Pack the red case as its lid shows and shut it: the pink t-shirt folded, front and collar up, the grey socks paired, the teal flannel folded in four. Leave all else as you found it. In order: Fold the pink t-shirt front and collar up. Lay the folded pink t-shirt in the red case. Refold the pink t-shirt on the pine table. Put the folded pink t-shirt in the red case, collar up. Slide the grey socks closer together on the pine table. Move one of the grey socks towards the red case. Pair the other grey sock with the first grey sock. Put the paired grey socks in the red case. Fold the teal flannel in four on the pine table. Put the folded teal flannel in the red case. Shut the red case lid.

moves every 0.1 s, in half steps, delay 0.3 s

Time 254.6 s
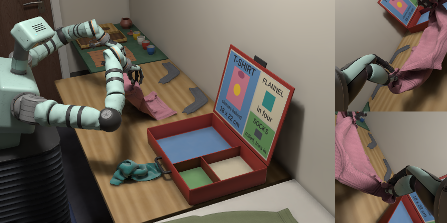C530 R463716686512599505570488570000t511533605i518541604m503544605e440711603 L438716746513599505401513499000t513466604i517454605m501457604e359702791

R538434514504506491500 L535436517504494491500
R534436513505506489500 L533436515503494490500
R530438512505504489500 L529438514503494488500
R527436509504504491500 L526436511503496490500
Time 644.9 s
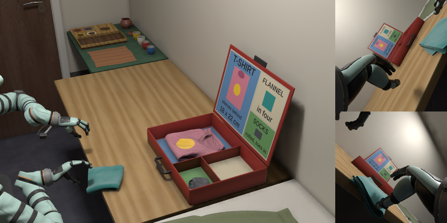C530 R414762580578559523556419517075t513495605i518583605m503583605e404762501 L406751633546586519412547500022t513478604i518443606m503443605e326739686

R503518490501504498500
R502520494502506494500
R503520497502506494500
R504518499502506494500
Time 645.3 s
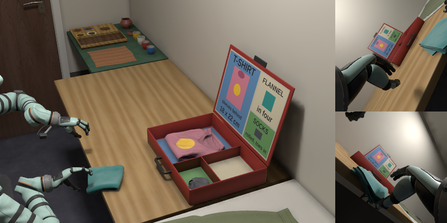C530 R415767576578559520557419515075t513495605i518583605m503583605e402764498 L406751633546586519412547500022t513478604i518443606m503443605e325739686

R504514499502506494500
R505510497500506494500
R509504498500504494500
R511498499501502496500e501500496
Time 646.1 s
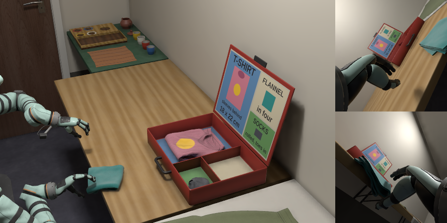C530 R419773575584551515551414510075t513495605i518583605m503583605e400767498 L406751633546586519412547500022t513478604i518443606m503443605e326739686

R511496499501500496500
R506496500
R504496499501500498500
hold
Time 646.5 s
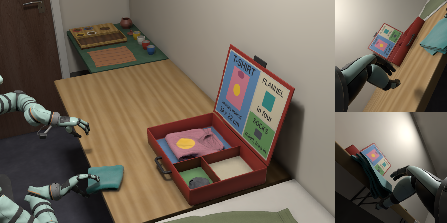C530 R423772575586548516547412509075t513495605i518583605m503583605e401765497 L406751633546586519412547500022t513478604i518443606m503443605e326739686

hold
hold
R497492497t500505500i500494500m500494500
R497484497t500511500i500488500m500489500
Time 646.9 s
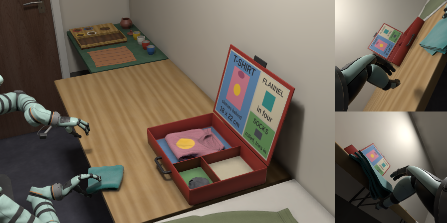C530 R424772575587547516546412509075t513495605i518583605m503583605e402764497 L406751633546586520412547500022t513478604i518443606m503443605e326739686

R498484499t500511500i500488500m500488500
R498486501t500511500i500488500m500488500
R496486501500502500500t500511500i500488500m500488500
R496484501t500511500i500495500m500495500
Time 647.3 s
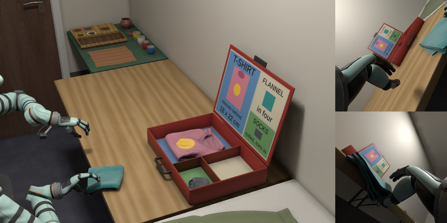C530 R424770575587547516546412509056t513505605i518572605m503574605e402764497 L406751633546586520412547500022t513478604i518443606m503443605e326739686

R496484501t500503500i500495500m500495500
R495486503500502500500t500503500m500497500
R496488507t500503500m500498500
R496490514501502498500t501515497i500491498m500495499
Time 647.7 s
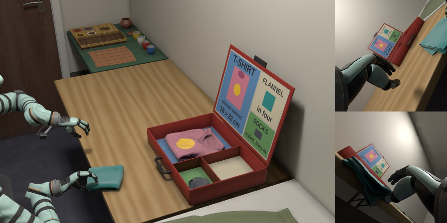C530 R423768576587547515546412509035t513516605i518563605m504564605e402764498 L406751633546586519412547500022t513478604i518443606m503443605e326739686

R496492515t500503499i500498500m500499500e502500523
R495492517500502500500t499498500i500502500e505498522
R496492515t499494501
R496492515
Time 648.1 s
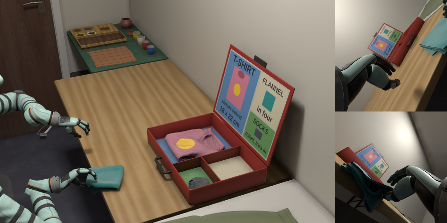C530 R422766578587547514546412508021t514524603i518556604m504559605e401765501 L406751633546586520412547500022t513478604i518443606m503443605e326739686

R496492515
R498492516500502500500
R498492516
R498492514
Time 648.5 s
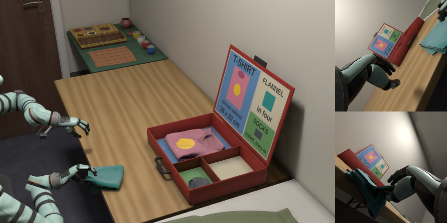C530 R422765582587547513546412507030t513518604i518560605m504560605e401766506 L406751633546586520412547500022t513478604i518443606m503443605e325739686

R499492512500502500500
R499492512
R498490514
R498490514500502500500
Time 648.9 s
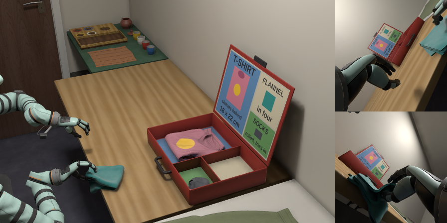C530 R422764586588547511547412507030t513518604i518560605m504560605e401767510 L406751633546586519412547500022t513478604i518443606m503443605e325739686

R499490512
R499492512
hold
hold
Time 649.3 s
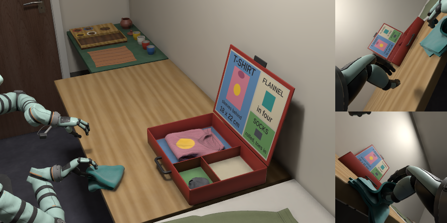C530 R422762589588547510547412506030t513518604i518560605m504560605e400767514 L406751633546586519412547500022t513478604i518443606m503443605e325739686

R499496498
hold
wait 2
R499496498500494500500
R499492496499486502500
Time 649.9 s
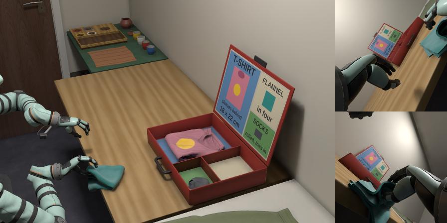C530 R422762590588547510547412506030t513518604i518560605m504560605e400767515 L406751633546586519412547500022t513478604i518443606m503443605e325739686

R498490491499482504500e532468473
R499486489499478504500
R499484489499476504500
R499482489499474504500
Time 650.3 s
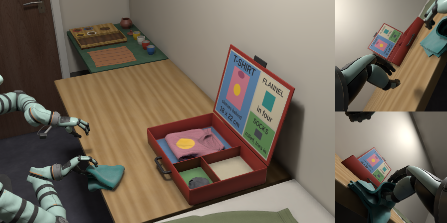C530 R422761590586548518547413511030t513518604i518560605m504560605e404763511 L406751633546586519412547500022t513478604i518443606m503443605e325739686

R499482487499472504500
R497482487499472504500e536430456
R497482487498472506500
R499482487498472506500
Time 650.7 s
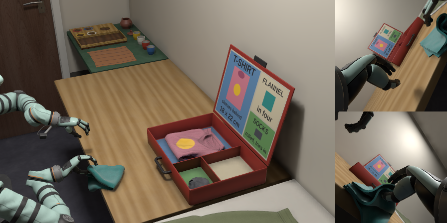C530 R422758588579551534546414521030t513518604i518560605m504560605e411752502 L406751633546586519412547500022t513478604i518443606m503443605e325739686

R499484489497474503500
R498484491497476503500
R500488494499480504500
R500492494499484504500e507454479
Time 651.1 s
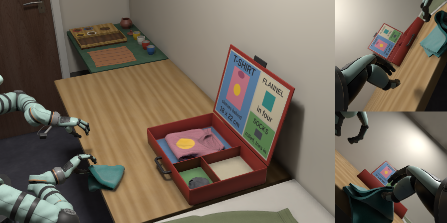C530 R421755586569554548544416532030t513518604i518560605m504560605e417737493 L406751633546586520412547501022t513478604i518443606m503443605e325739686

R499494496499490502500
hold
hold
hold
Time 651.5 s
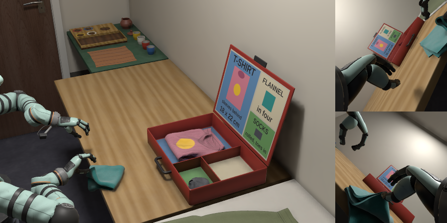C530 R421754585561556556541417538030t513518604i518560605m504560605e418728488 L406751633546586519412547500022t513478604i518443606m503443605e326739686

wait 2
R501496502497498505500t500495500i500505500m500505500
R505496503491496510500
R505496503486496513500
R505498503483494516500
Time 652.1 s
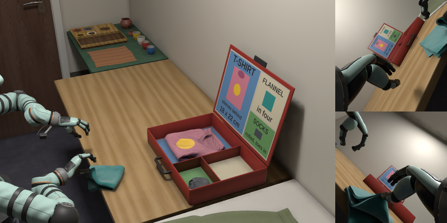C530 R421753585560558556542418539032t513517604i518562605m504562605e418727488 L406751633546586520412547500022t513478604i518443606m503443605e326739686

R505500503480494520500
R505502503478494521500e506444502
R506504502477492523500
R504504501478492521500
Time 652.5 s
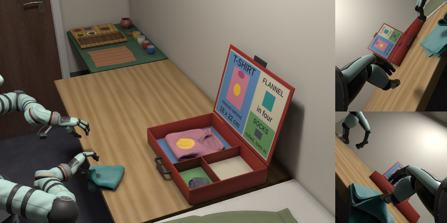C530 R423754586550571550550430551040t512513604i518565605m504565605e419719487 L406751633546586520412547501022t513478604i518443606m503443605e326739686

R504504501476492521500
R503504503476494521500
R503504503478494519500
R503506503479492517500
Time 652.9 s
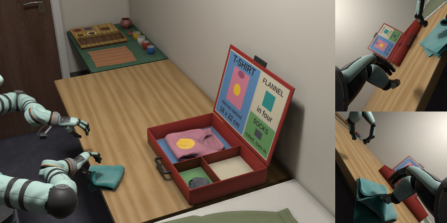C530 R424757586534586538557449565040t513513604i518565605m504565605e420708487 L406751633546586520412547500022t513478604i518443606m503443605e326739686

R502504501479494515500
R502502501484496514500
R500500500489496510500
R498500499492498506500
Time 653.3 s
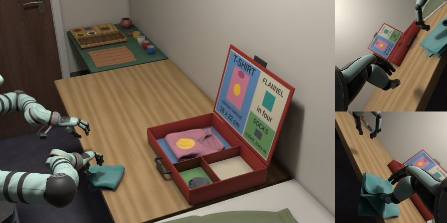C530 R424759587520595525559468574040t512513604i518565605m504565605e420700490 L406751633546586520412547500022t513478604i518443606m503443605e326739686

hold
hold
R501500498495500503500t500504500i500498500m500497500
R501502498490502508500t500506500i500495500m500495500e500478515
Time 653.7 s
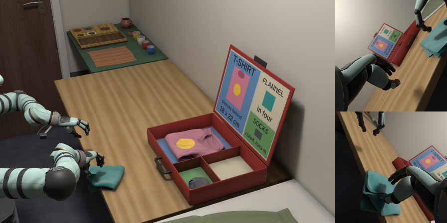C530 R424760587515597519559476577040t512513604i518565605m504565605e419697491 L406751633546586520412547500022t513478604i518443606m503443605e326739686

R499502498487504509500m500495500
R499500498487504509500t500505500i500496500m500495500
R499502496488504507500t500504500i500496500m500495500
R501500496490504508500t500504500i500496500m500495500
